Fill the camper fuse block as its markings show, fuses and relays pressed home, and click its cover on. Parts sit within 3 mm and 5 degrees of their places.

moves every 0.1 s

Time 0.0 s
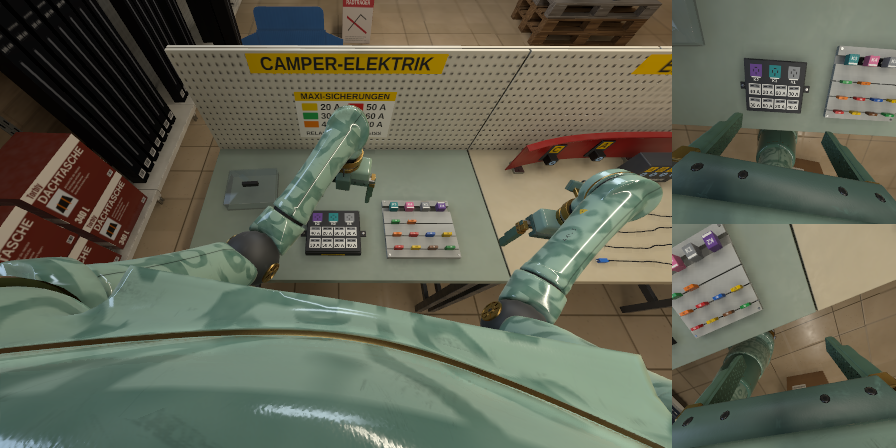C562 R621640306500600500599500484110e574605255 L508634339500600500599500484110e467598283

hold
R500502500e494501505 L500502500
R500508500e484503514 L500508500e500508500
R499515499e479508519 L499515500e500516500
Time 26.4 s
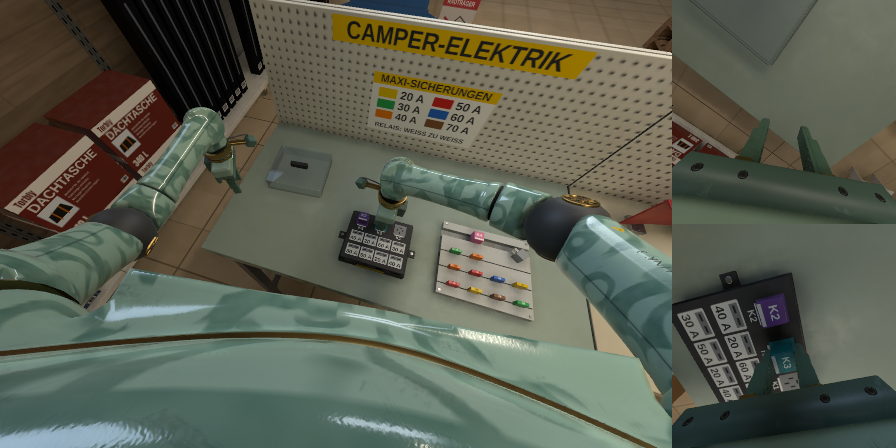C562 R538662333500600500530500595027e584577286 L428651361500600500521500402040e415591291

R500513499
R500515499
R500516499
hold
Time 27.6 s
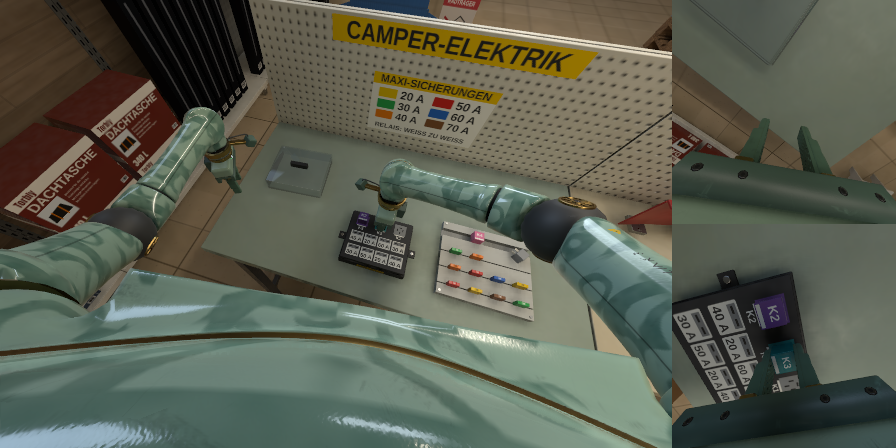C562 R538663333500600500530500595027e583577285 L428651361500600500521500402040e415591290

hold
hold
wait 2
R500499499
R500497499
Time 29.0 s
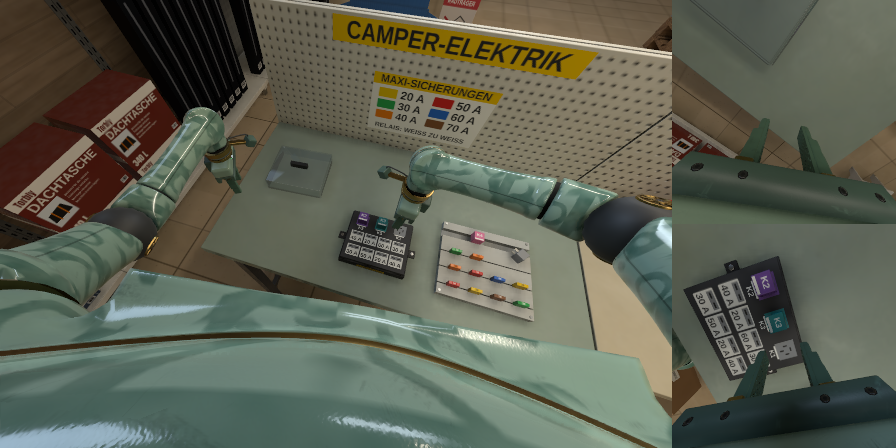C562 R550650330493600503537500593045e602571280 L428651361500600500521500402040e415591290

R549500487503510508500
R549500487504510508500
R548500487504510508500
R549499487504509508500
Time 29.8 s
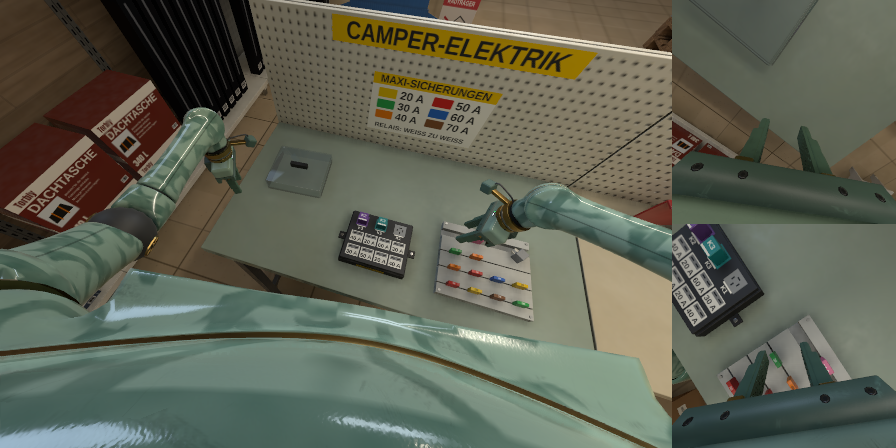C562 R593650319473594521563501577045e631564247 L427651361500600500521500402040e415591290

R549499488506510506500
R549499487506509506500
R550499488506510506500
R550499488507510506500
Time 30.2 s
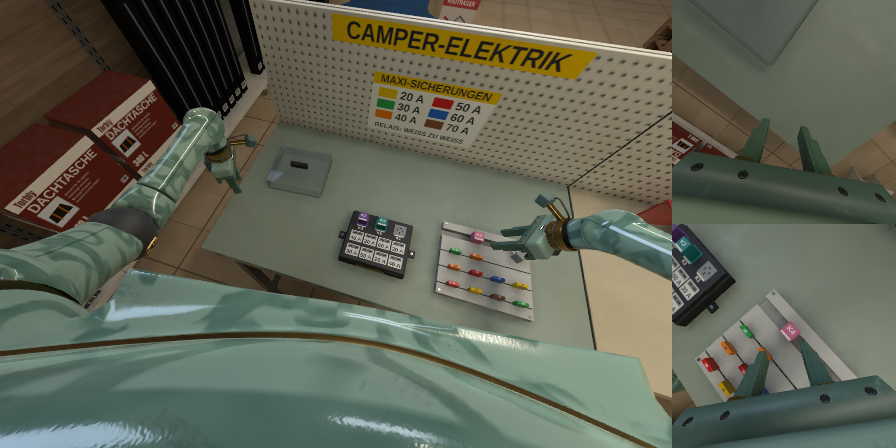C562 R614649313468588534574501567045e636560235 L427651361500600500521500402040e415591290

R546500489507509505500
R541503490506508504500
R532507492504506503500
R522511494503504502500
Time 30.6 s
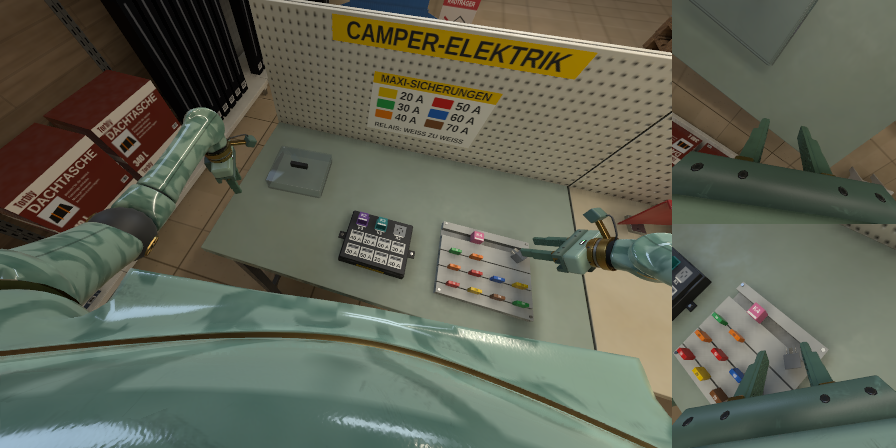C562 R632651309467583546582501558045e636561229 L427651361500600500521500402040e415591290

R511513497502502501500
R504513499e496508505
R500510500
R500506500
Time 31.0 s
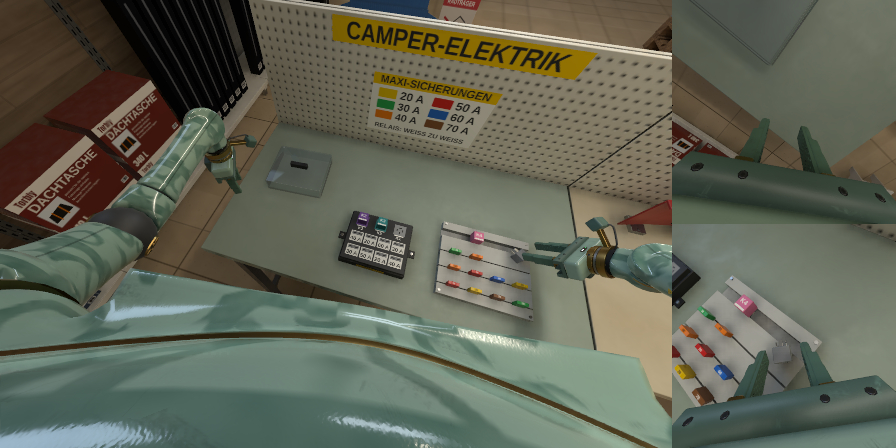C562 R635656308467582548583501556045e635565230 L427651361500600500521500402040e415591290

hold
hold
hold
hold
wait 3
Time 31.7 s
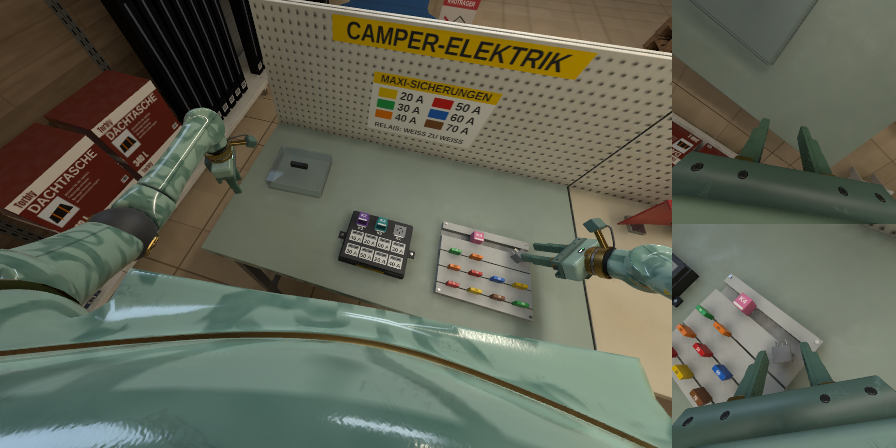C562 R635657308467582548583501556045e635565230 L427651361500600500521500402040e415591290

R496501500500502500500
R493503500501503500500
R495510500
R498515500500501500500
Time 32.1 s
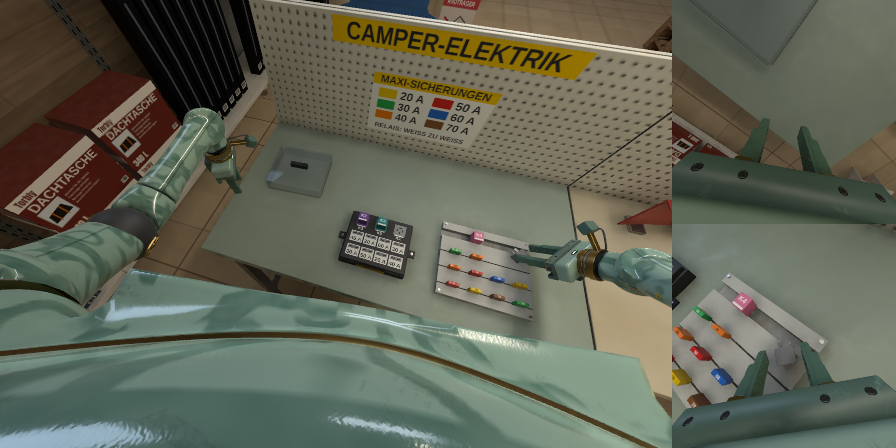C562 R634660308469581549584500554045e634566230 L428651361500600500521500402040e415591290

R500516500
R500514500
R499509500
R500505499
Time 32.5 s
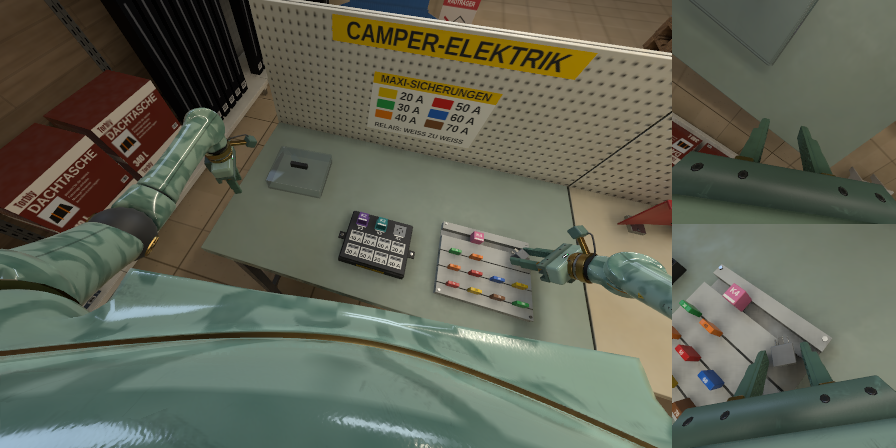C562 R633665308469581549584500554045e632571232 L427651361500600500521500402040e415591290

hold
hold
R500500500
R500500500500500500460
R499499500500500500460
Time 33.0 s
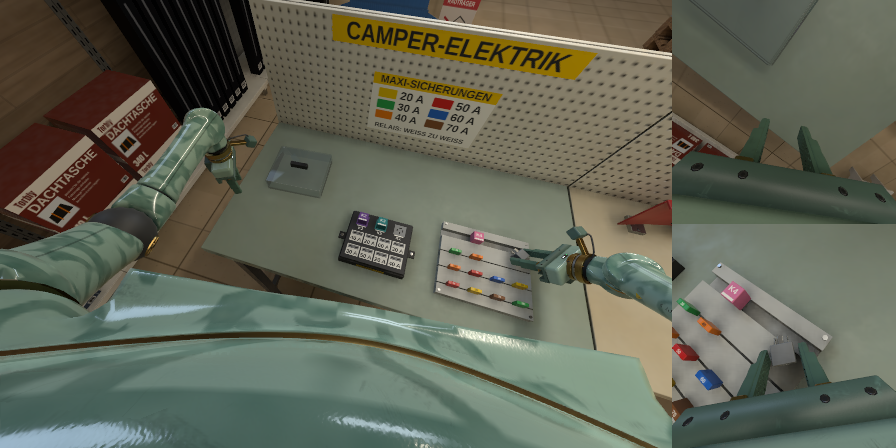C562 R634666308469581549584500554027e631572232 L427651361500600500521500402040e415591290

R500499500500500500460
hold
hold
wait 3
R499494500
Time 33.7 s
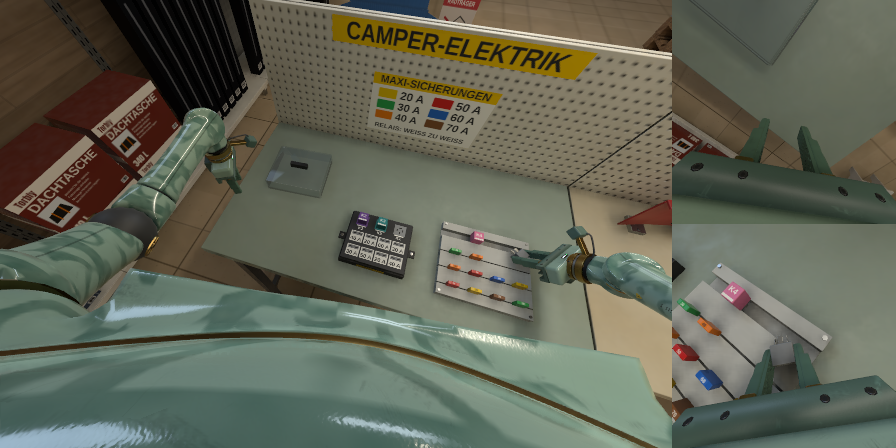C562 R634666308469581549584500554027e631572232 L427651361500600500521500402040e415591290

R499487500
R500479499
R500474499499499499500
R498474498491494494500
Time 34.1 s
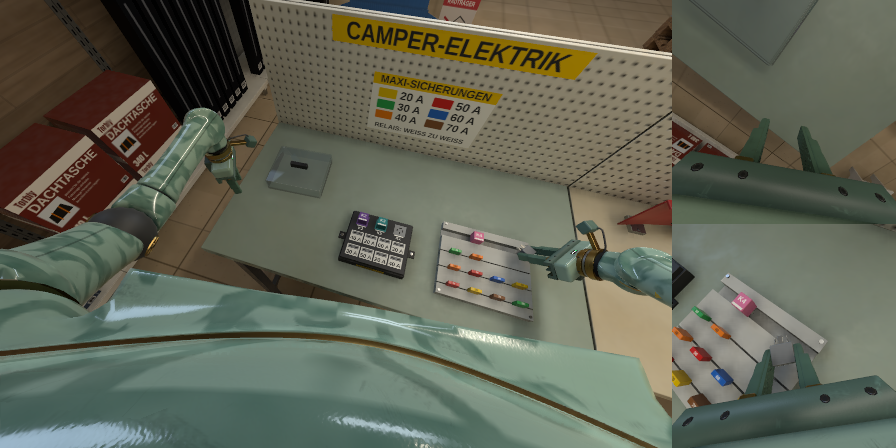C562 R634658308469582548584500554027e635565229 L427651361500600500521500402040e415591290

R498478496483490489500
R498484495477487483500
R498490494474485479500
R502495494475485475500
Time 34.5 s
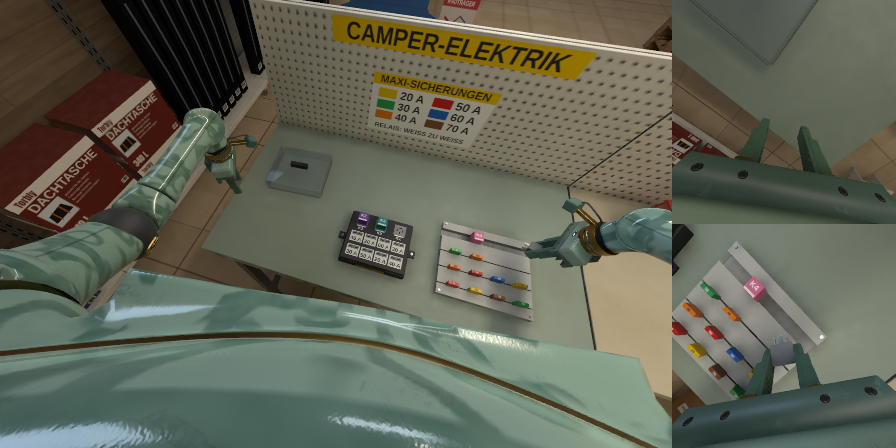C562 R633651306484598516573501568027e636557237 L427651361500600500521500402040e415591290

R505498494476485474500
R506499495478485473500e487505538
R506499496479484471500
R505499497481484470500
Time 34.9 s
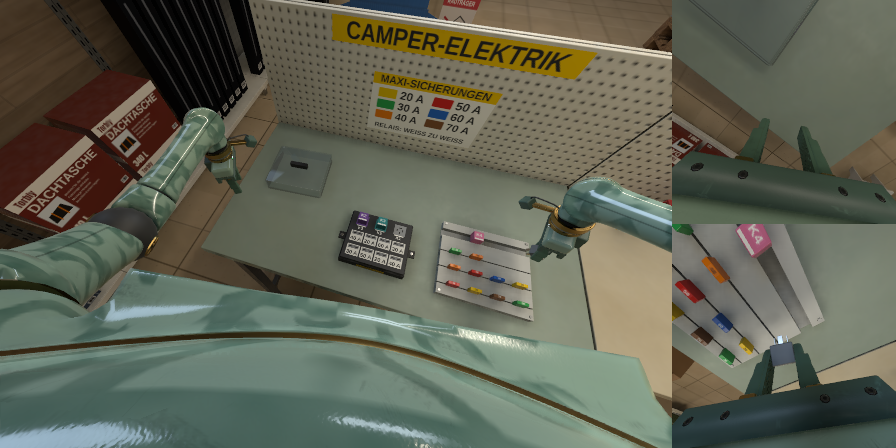C562 R635650304525596484555500583027e631559251 L428651361500600500521500402040e415591290

R502501499483485470500
R501506500486486471500
R501511500488487474500
R502514500491490479500
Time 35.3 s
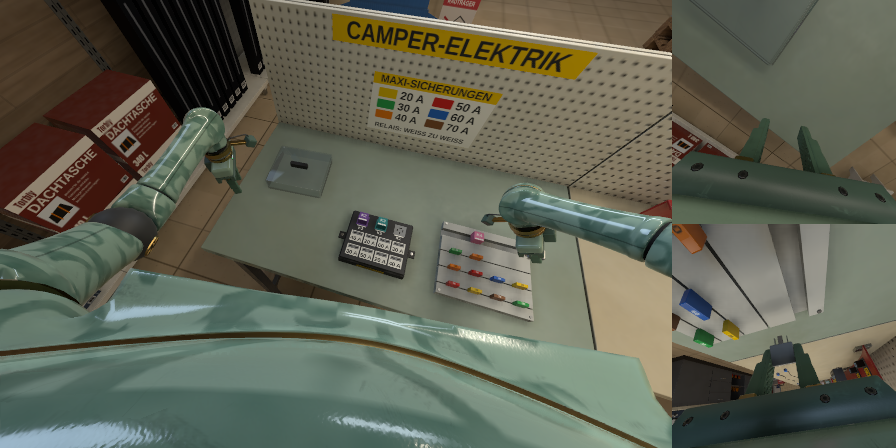C562 R637652304565572475536500593027e621567265 L428651361500600500521500402040e415591290

R501514500494493485500
R500515499497496492500
R500514499499498497500
R500510499
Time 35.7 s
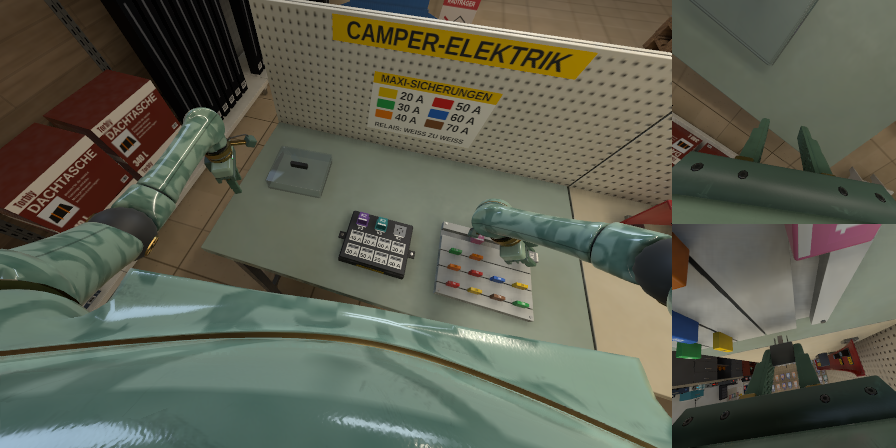C562 R637658304577560476530500595027e612574269 L428651361500600500521500402040e415591290

R499506500
R499503500
hold
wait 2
R500500499
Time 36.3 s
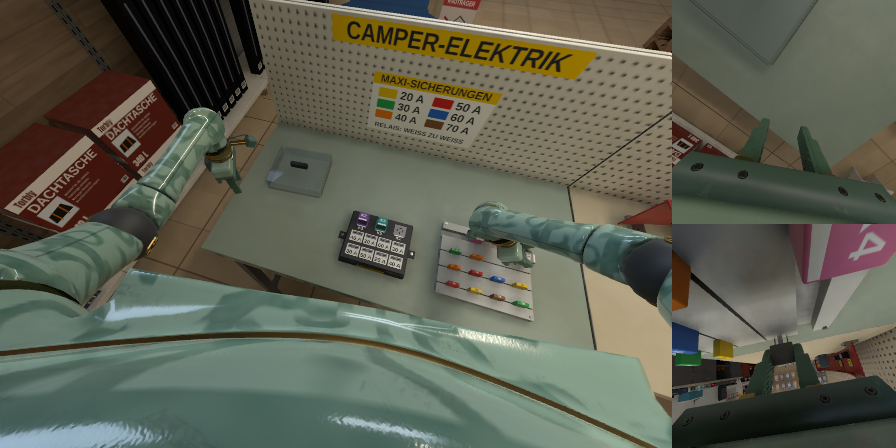C562 R637660304576560476529500596027e611575269 L427651361500600500521500402040e415591290

R501502499
R501504500
R500503500501500501500
R500502500
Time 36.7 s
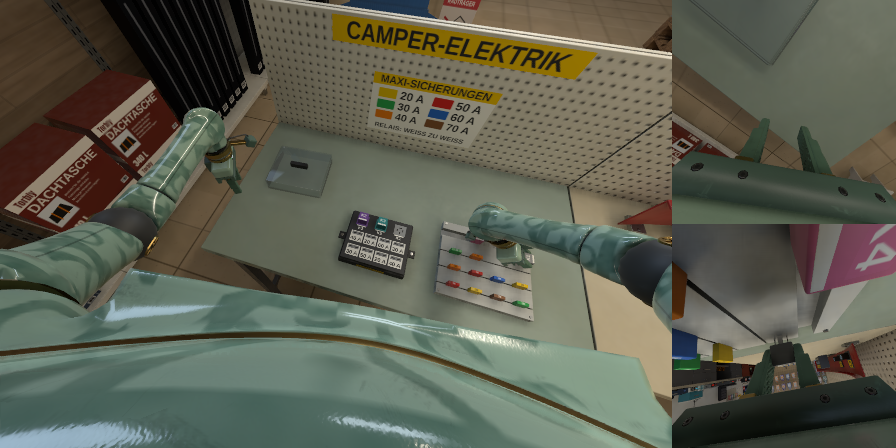C562 R637661304576560477529500596027e611576269 L427651361500600500521500402040e415591290

R500502500
R500502499
R500501499
R500502499
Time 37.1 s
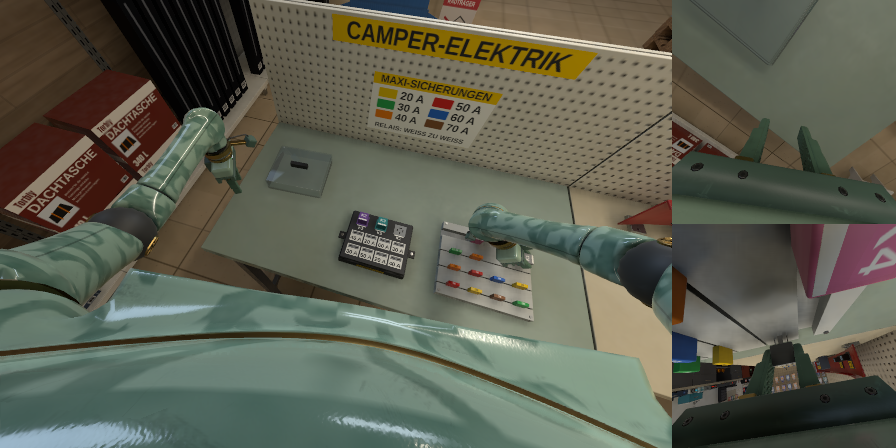C562 R637662304576561477529500596027e611576269 L428651361500600500521500402040e415591290

R500500500
hold
hold
hold
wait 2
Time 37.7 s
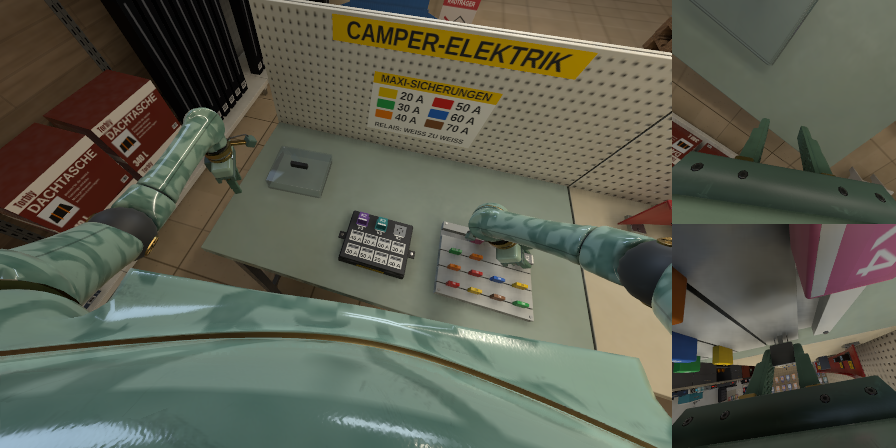C562 R637662304576561477529500596027e610576269 L428651361500600500521500402040e415591290

R500499499
R500499499500500500514
hold
hold
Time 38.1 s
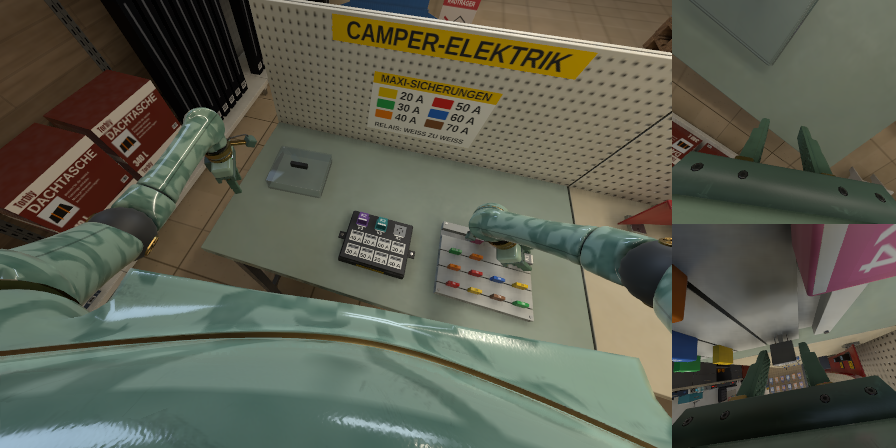C562 R637662304576561477529500596041e611576269 L428651361500600500521500402040e415591290

hold
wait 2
R500494500
R500487500
R500480500
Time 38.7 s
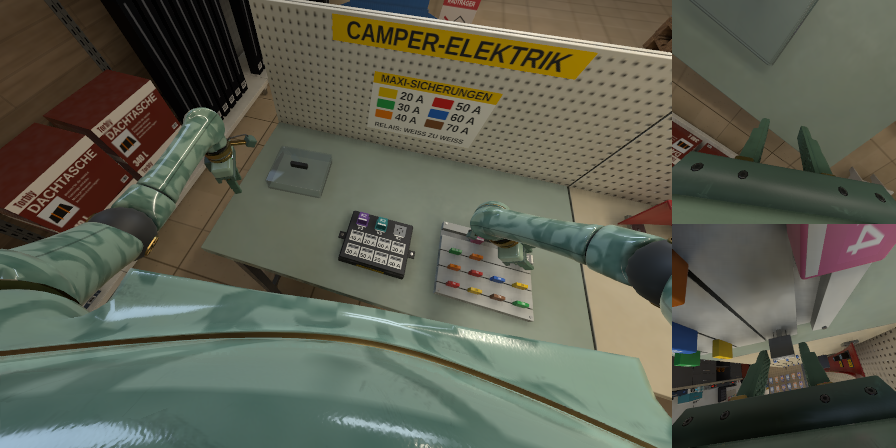C562 R637659304576561477529500596041e612575268 L427651361500600500521500402040e415591290

R501475500500497501500
R501477502501487507500
R501484503502477513500
R502489504502471517500
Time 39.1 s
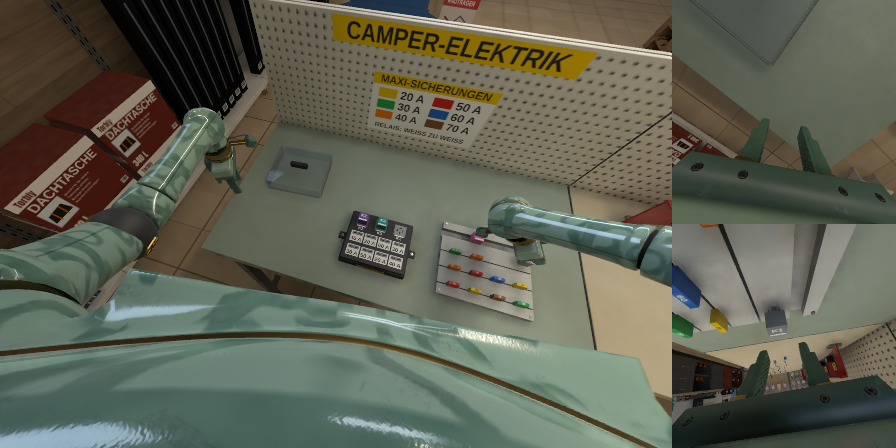C562 R637650305572569492511500599041e624565260 L428651361500600500521500402040e415591290

R503493503500469518500
R500497503497467519500
R497501503495467519500
R496502503493467518500
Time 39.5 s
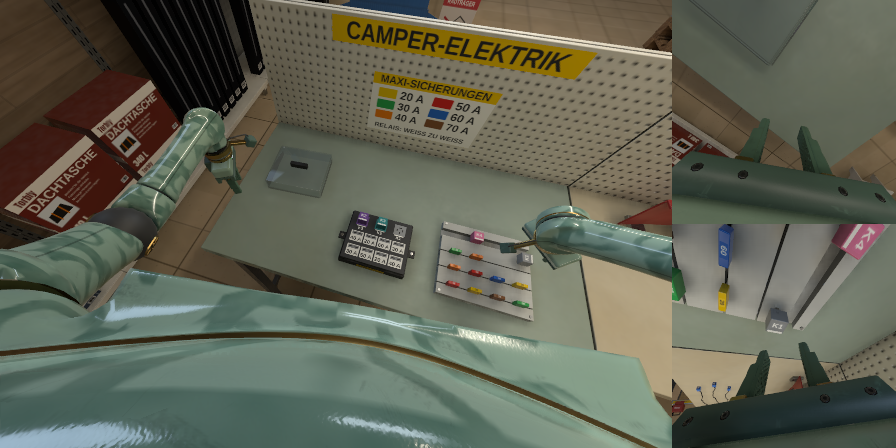C562 R637649306547586517464501593041e635556245 L427651361500600500521500402040e415591290

R495502501491467517500
R497502499489467515500
R500502498488468514500
R502505497487470511500
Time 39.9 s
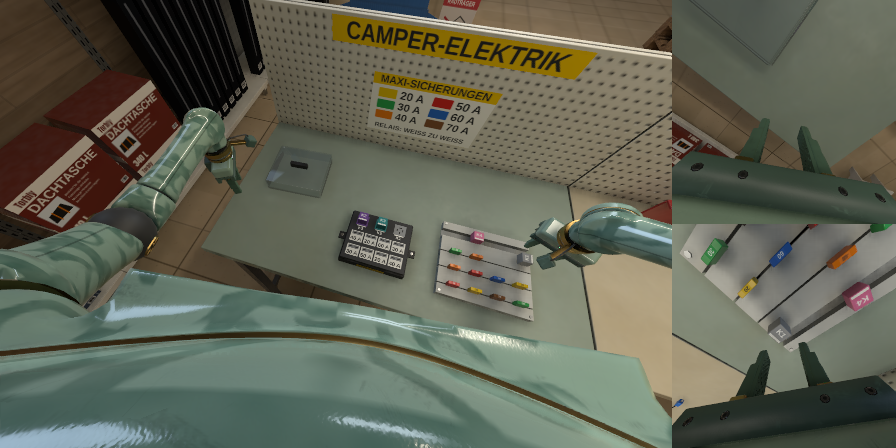C562 R636650306516597517424501565041e637551241 L427651361500600500521500402040e415591290

R501507497488473509500
R500507497489477507500e495503515
R500507497491482504500e494503516
R499507498494488502500e495505512
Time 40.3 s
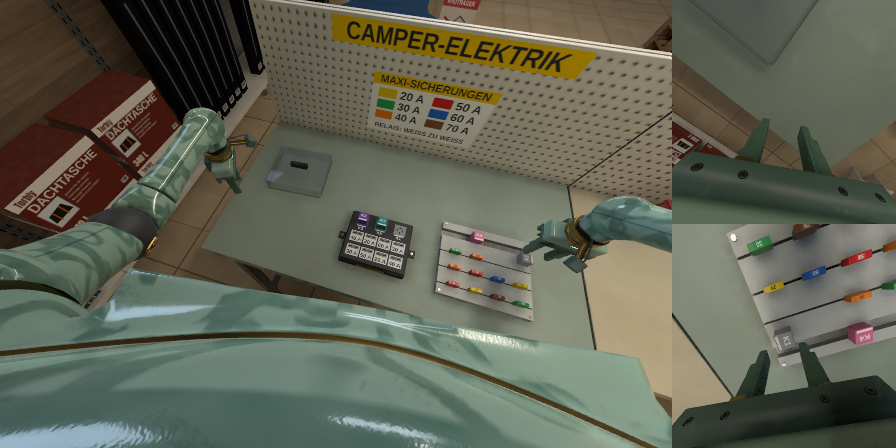C562 R636653305501600504406500535041e635552247 L427651361500600500521500402040e415591290

R499508498496493501500
R500507498
R500505500
R500503500500500500500
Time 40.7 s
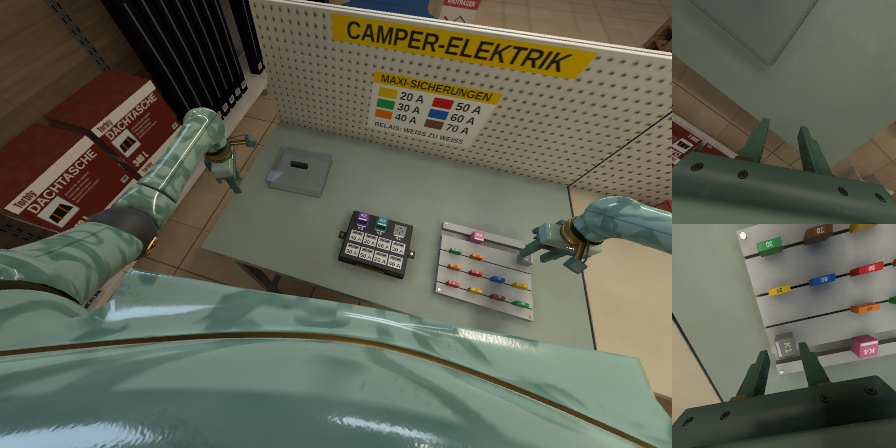C562 R636656304500600500404500529041e634554249 L427651361500600500521500402040e415591290

hold
hold
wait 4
R498506498
R497513497
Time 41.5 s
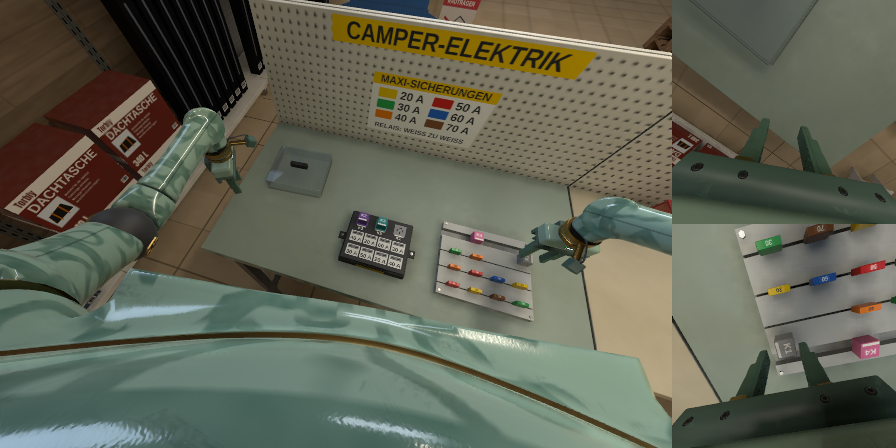C562 R636658304500600500404500529041e634555249 L427651361500600500521500402040e415591290

R498515498
R499514499
R500510499
R500506500500500500460
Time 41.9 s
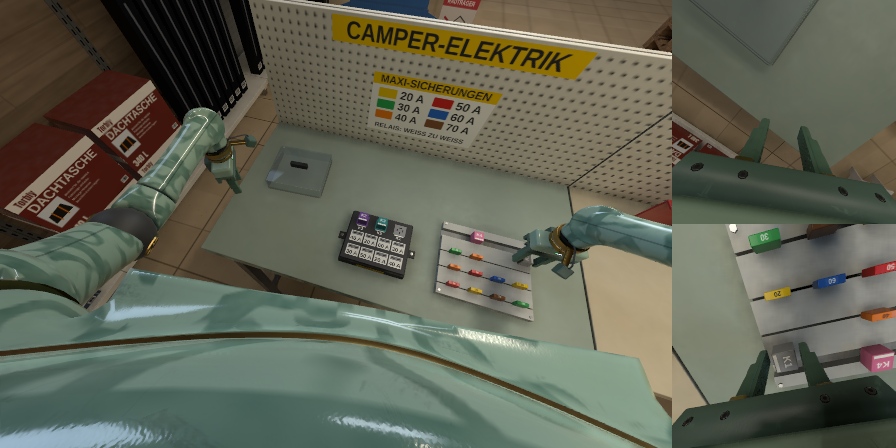C562 R635664303500600500404500529041e632559251 L427651361500600500521500402040e415591290

hold
hold
hold
R500499499
R500494499
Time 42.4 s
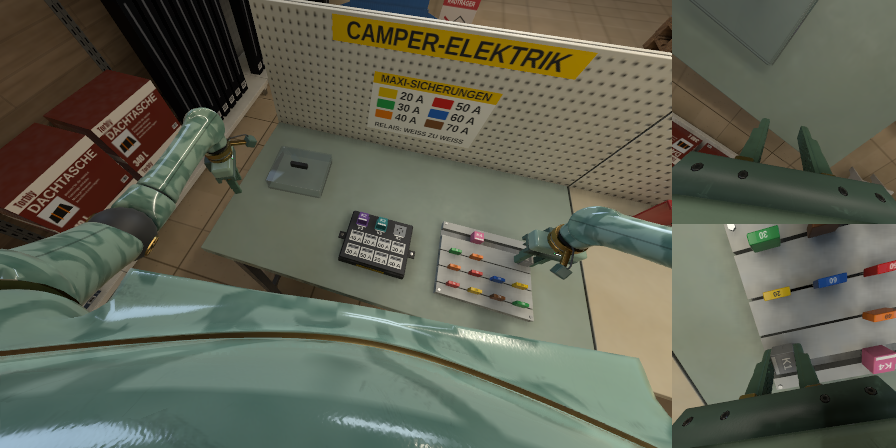C562 R635664303500600500404500529027e631559251 L427651361500600500521500402040e415591290

R500487500
R497479501500501500500
R491474502500504500500
R478476506500512501500
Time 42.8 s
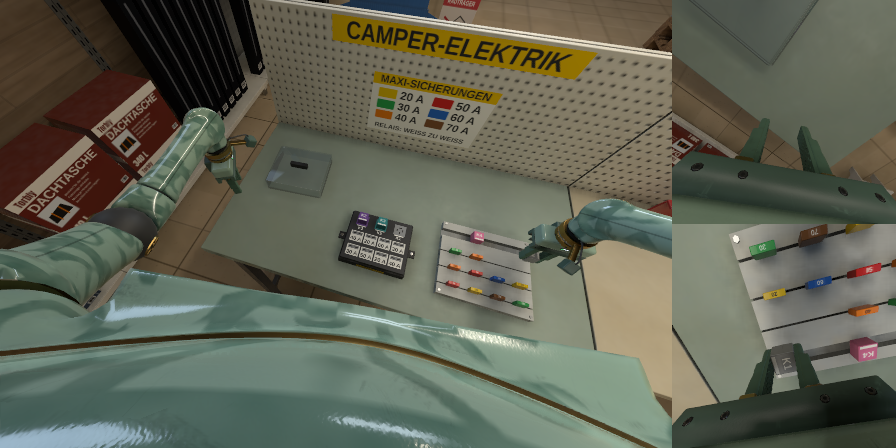C562 R634656304500600500405500532027e634554248 L427651361500600500521500402040e415591290

R465482510500519501500
R454489514500524500500e495494516
R449496515499527500500e490499524
R446499516499529501500e486503528
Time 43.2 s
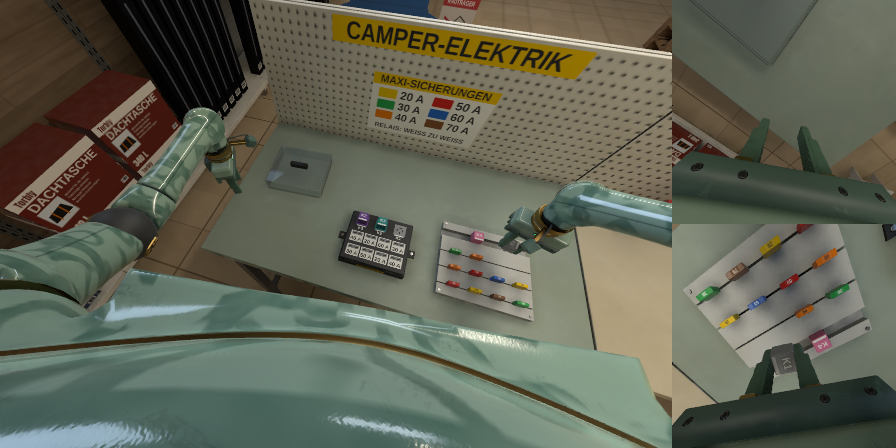C562 R615651310500600500422500562027e632552255 L428651361500600500521500402040e415591290

R446500515500529501500
R447499515500529501500
R447500515500529501500
R447500515500529501500
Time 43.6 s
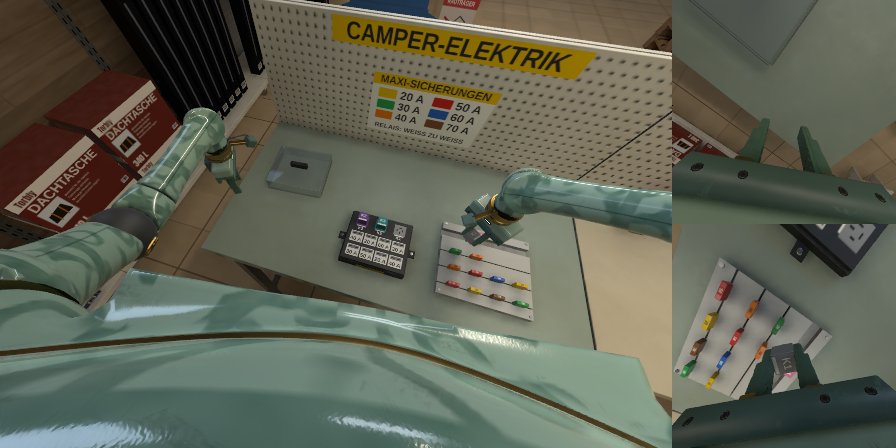C562 R592651317500600500455500590027e624555267 L427651361500600500521500402040e415591290

R447499515499529500500
R447499515499529500500e469503532
R447499515500529501500
R451501514500527501500
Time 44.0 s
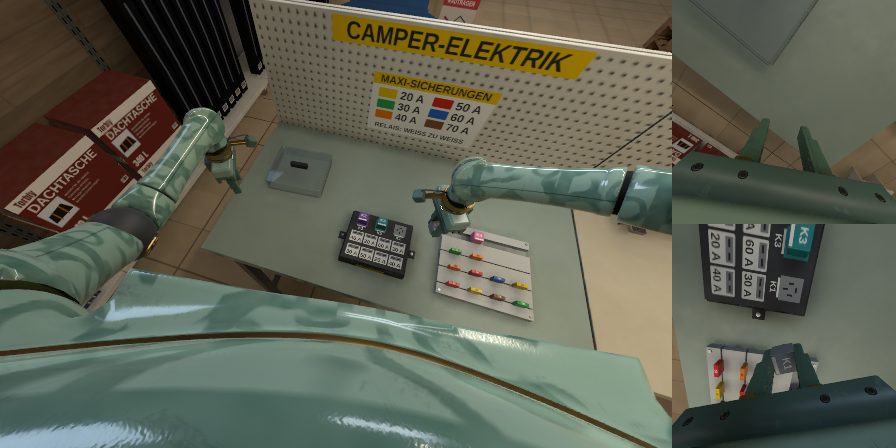C562 R569651324500600500498500600027e611557280 L428651361500600500521500402040e415591290

R457503512500524500500
R466507509500519500500
R475511506500514500500
R486513504500508501500
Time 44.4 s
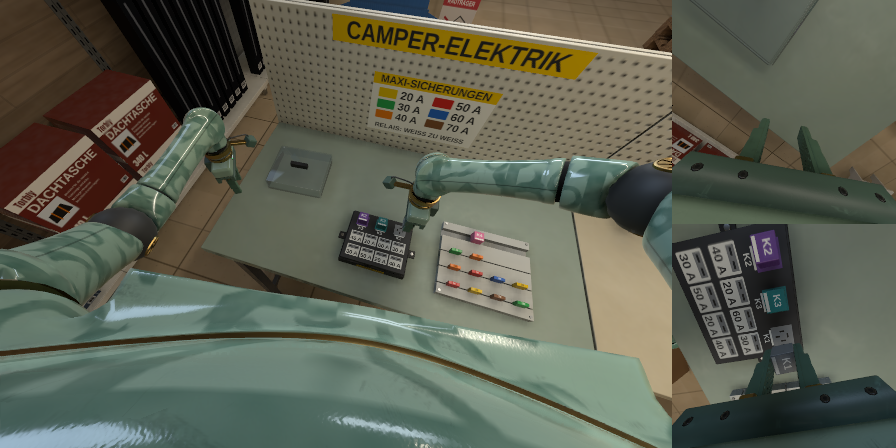C562 R553654328500600500527500596027e599561287 L428651361500600500521500402040e415591290

R495513502
R499510500501501500500
R500506499
hold
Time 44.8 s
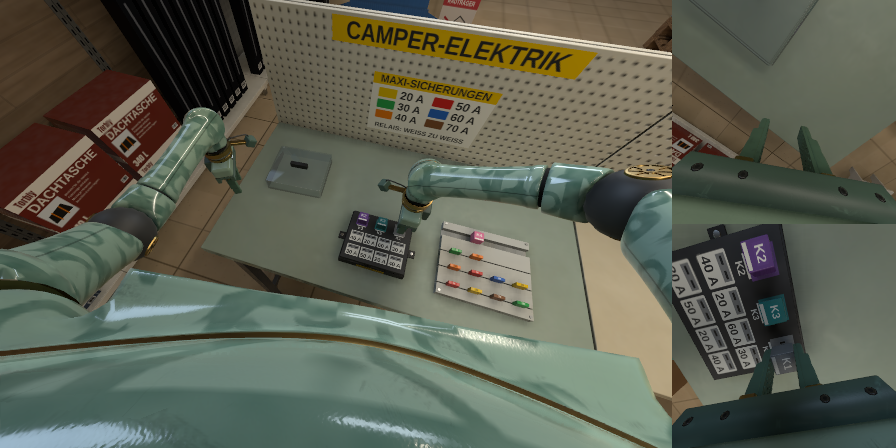C562 R552659329500600500530500595027e596564287 L427651361500600500521500402040e415591290

hold
hold
R500500500
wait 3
R500501500499500500500
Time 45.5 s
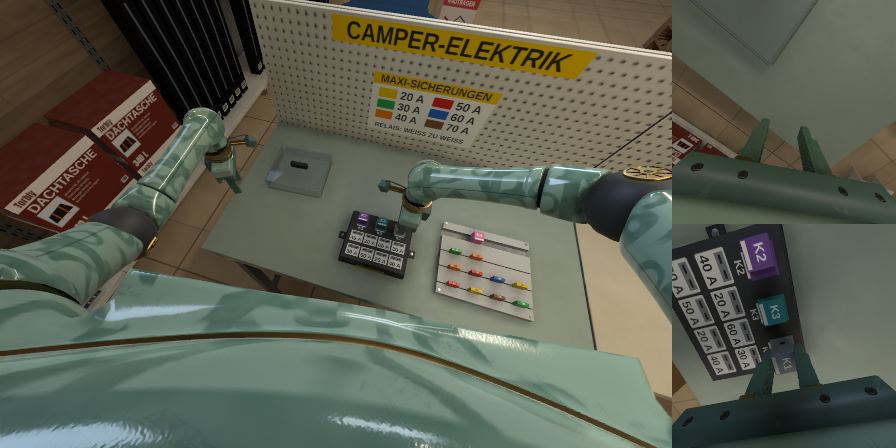C562 R552659329500600500530500595027e596564287 L428651361500600500521500402040e415591290

R500503500
R500505499
R500506500
R500506500
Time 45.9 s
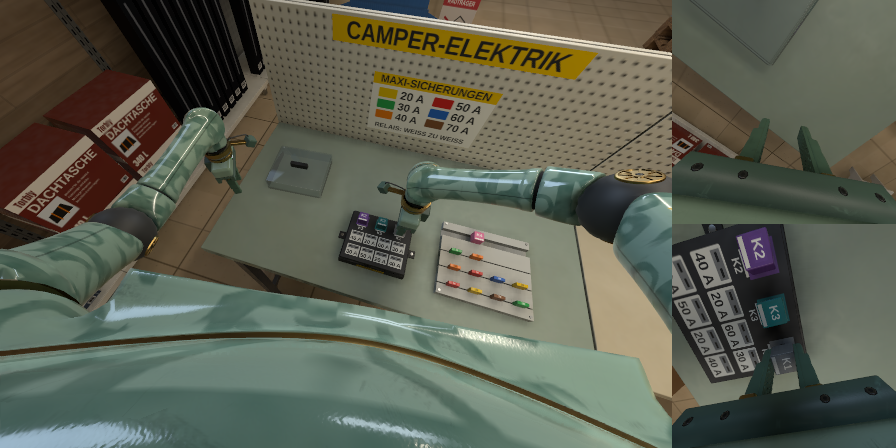C562 R552661329500600499530501595027e595566287 L428651361500600500521500402040e415591290

R500508499
R500512499
R500514500
R500516500
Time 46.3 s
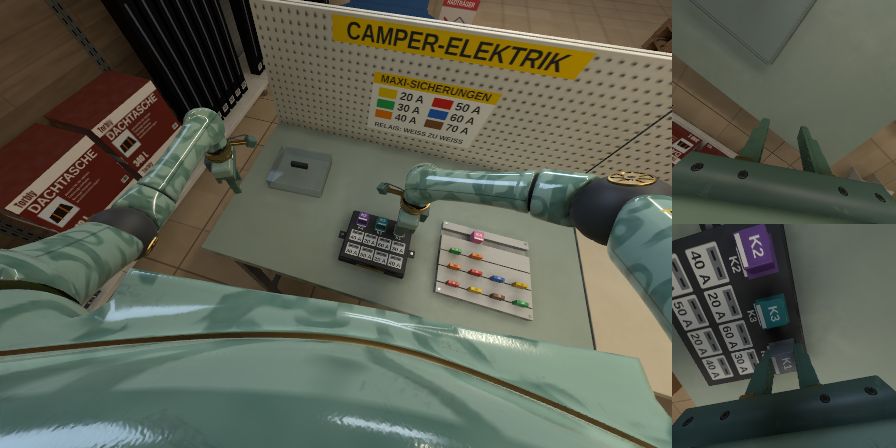C562 R552663330500600499530500595027e594567288 L428651362500600500521500402040e415591291

R500517500
R500515500
R500514500
R500508500
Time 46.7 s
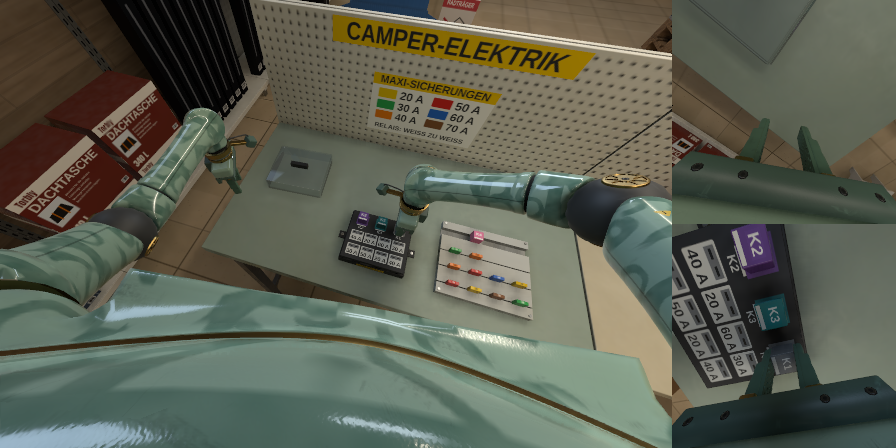C562 R552663330501600500530500595027e593568288 L428651362500600500521500402040e415591291

R500502500
R500501500
hold
hold
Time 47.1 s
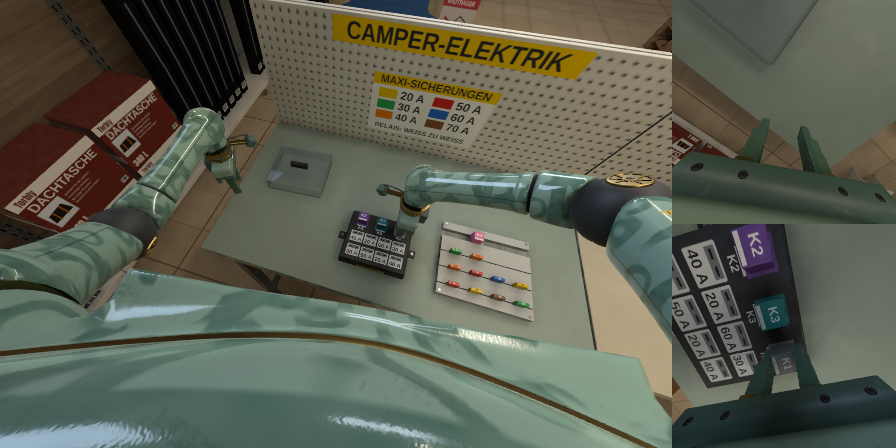C562 R552663329501600500530500595027e594567287 L428651361500600500521500402040e415591290

hold
R500500500500500500500
hold
hold
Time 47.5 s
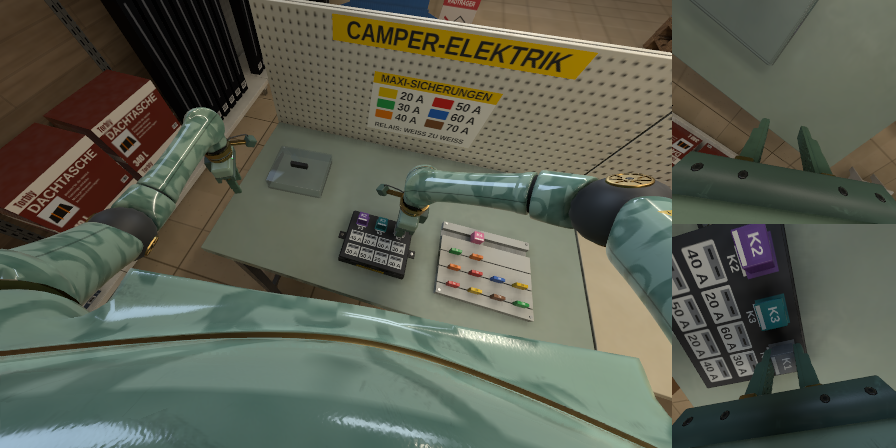C562 R552663329501600500530500595027e594567287 L428651361500600500521500402040e415591290

hold
R500500500500500500515
hold
hold
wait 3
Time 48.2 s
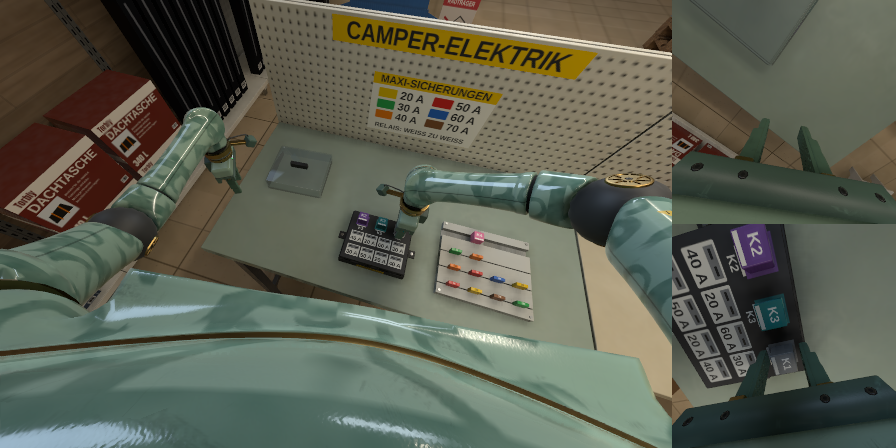C562 R552663329501600500530500595042e594567287 L428651361500600500521500402040e415591290

R500498500
R500494500
R501489499
R505485495
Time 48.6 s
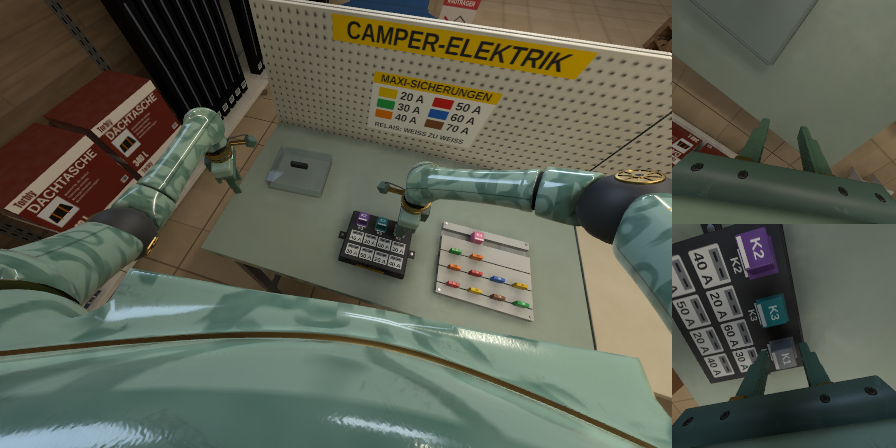C562 R552660329500600500530500595042e595566287 L428651361500600500521500402040e415591290

R511483490500500501481
R522487482
R531494474
R538498468
